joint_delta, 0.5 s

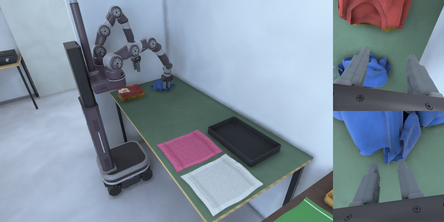R joints -14 74 -1 74 27 32 81, 533 -14 837, -1 24 -97, 100 1 -1, 32. L joints -5 26 6 135 -1 12 7, 343 164 994, 2 0 -100, -1 100 0, 60. Torso joints 790. Base. Camera -260 -1556 1629, 38 76 -52, 87 -49 -7

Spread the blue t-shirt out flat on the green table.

R490536502468505493500500 B500500500
